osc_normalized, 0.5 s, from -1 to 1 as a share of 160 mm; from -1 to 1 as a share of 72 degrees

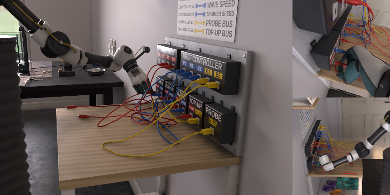R 503 -545 45, 37 -30 -88, -62 -78 0, 1, tips 17 34 106, 19 56 108, 7 45 63, -10 43 56, -22 42 51. Base. Camera -513 -1307 373, 76 59 -26, 62 -79 1

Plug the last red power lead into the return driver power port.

[0.008, -0.008, 0.013, 0.000, 0.000, 0.000, 1.00, 0.000, 0.000, 0.000, 0.000, 0.000, 0.000, 0.000, 0.000, 0.000, 0.000, 0.000, 0.000, 0.000, 0.000, 0.000, 0.000, 0.000, 0.000]
